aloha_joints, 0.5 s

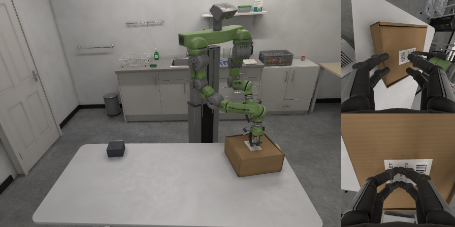R joints -21 0 43 55 138 119 2, 508 -39 166, 3 -1 -100, -93 37 -3, 0, tips 18 -4 146, 18 6 146, -18 7 146, -18 -3 146. L joints -25 -48 36 123 25 -90 -153, 372 72 257, 53 -21 -82, 75 -34 57, 40, tips 18 28 147, 18 -28 146, -18 -28 146, -18 28 147. Torso joints 841. Base. Camera 1342 -1084 1102, -78 40 -47, 48 87 -6
[-0.433, -0.840, 0.623, 2.138, 0.432, -1.565, -2.669, 0.32, 0.018, 0.028, 0.147, 0.018, -0.028, 0.146, -0.018, -0.028, 0.146, -0.018, 0.028, 0.147, -0.369, -0.001, 0.748, 0.967, 2.412, 2.081, 0.042, 0.00, 0.018, -0.004, 0.146, 0.018, 0.006, 0.146, -0.018, 0.007, 0.146, -0.018, -0.003, 0.146, 0.841, 0.000, 0.000, 0.000]

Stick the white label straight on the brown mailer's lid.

[-0.432, -0.838, 0.622, 2.136, 0.432, -1.564, -2.671, 0.32, 0.018, 0.028, 0.146, 0.018, -0.028, 0.146, -0.018, -0.028, 0.146, -0.018, 0.028, 0.147, -0.403, -0.055, 0.737, 1.012, 2.427, 2.056, 0.091, 0.00, 0.019, 0.006, 0.141, 0.018, -0.010, 0.138, -0.018, -0.007, 0.139, -0.018, 0.011, 0.138, 0.841, 0.000, 0.000, 0.000]
